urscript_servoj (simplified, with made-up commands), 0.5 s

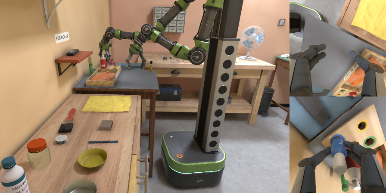R joints 6 36 60 158 62 36, 731 -326 935, 0 0 -100, -79 61 0, 26, tips 0 -21 144, 12 21 146, -12 22 146. L joints -21 2 116 -21 -84 -150, 500 100 973, 0 0 -100, 98 22 0, 59, tips 0 39 145, 12 -38 146, -12 -38 146. Torso joints 699. Base. Camera 596 1343 1280, -12 -92 -38, -99 12 2
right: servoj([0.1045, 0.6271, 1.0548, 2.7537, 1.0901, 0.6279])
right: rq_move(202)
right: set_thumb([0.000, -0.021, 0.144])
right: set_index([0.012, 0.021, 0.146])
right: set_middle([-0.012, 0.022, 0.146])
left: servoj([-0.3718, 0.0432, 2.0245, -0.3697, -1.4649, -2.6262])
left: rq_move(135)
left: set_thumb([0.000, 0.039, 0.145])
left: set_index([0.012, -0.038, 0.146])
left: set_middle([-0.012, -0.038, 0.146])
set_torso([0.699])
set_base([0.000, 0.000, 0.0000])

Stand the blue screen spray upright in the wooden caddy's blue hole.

right: servoj([0.1051, 0.6282, 1.0140, 2.7452, 1.0527, 0.6449])
right: rq_move(232)
right: set_thumb([0.000, -0.010, 0.140])
right: set_index([0.012, 0.011, 0.143])
right: set_middle([-0.012, 0.011, 0.143])
left: rq_move(134)
left: set_index([0.012, -0.038, 0.147])
left: set_middle([-0.012, -0.038, 0.147])
set_base([0.000, 0.000, -0.0003])
